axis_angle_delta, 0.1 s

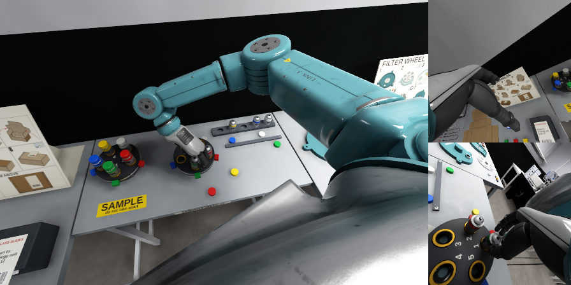R 372 -127 122, 0 1 -100, -91 -42 0, 37, tips 15 21 124, 24 73 125, 6 73 125. L 446 351 528, 0 0 -100, -100 0 0, 96, tips 15 12 123, 21 -106 124, 4 -106 125. Base. Head -31 54. Camera 104 -38 590, 51 -31 -81, -52 -85 0

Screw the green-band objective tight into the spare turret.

right position: 0.1 -0.1 -0.3; rotation: -0.04 -0.01 1.00 15.5; gripper: 3.0; thumb: 0.0 0.3 0.0; index: 0.0 -0.3 0.0; middle: 0.0 -0.3 0.0
left position: 0.0 -0.1 0.0
base: 0.0 0.0 0.0
head: 0.2 0.0
